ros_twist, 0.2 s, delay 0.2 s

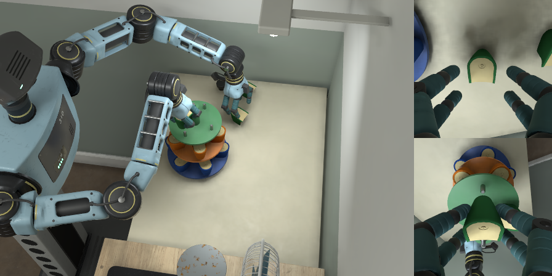R 411 186 294, 10 26 -96, -94 35 0, 26, tips 19 -21 129, 19 22 130, -19 27 131, -19 -26 131. L 547 402 84, 12 -6 -99, 40 92 -1, 55, tips 18 36 131, 19 -36 131, -19 -36 131, -19 37 131. Base. Camera 671 -664 1537, -12 53 -84, 99 16 -4

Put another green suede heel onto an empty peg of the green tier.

right_twist: {linear: {x: 0.001, y: 0.001, z: -0.019}, angular: {x: 0.02, y: 0.01, z: 0.00}}
right_gripper: {position: 0.012}
right_thumb: {thumb_x: 0.000, thumb_y: 0.000, thumb_z: 0.000}
right_index: {index_x: 0.000, index_y: 0.000, index_z: 0.000}
right_middle: {middle_x: 0.000, middle_y: 0.000, middle_z: 0.000}
right_ring: {ring_x: 0.000, ring_y: 0.000, ring_z: 0.000}
left_twist: {linear: {x: -0.001, y: -0.003, z: -0.017}, angular: {x: 0.00, y: 0.00, z: 0.00}}
left_gripper: {position: 0.056}
left_thumb: {thumb_x: 0.000, thumb_y: 0.007, thumb_z: 0.000}
left_index: {index_x: 0.000, index_y: 0.000, index_z: 0.000}
left_middle: {middle_x: 0.000, middle_y: -0.008, middle_z: 0.000}
left_ring: {ring_x: 0.000, ring_y: 0.007, ring_z: 0.000}
cmd_vel: {linear: {x: 0.000, y: 0.000}, angular: {z: 0.00}}
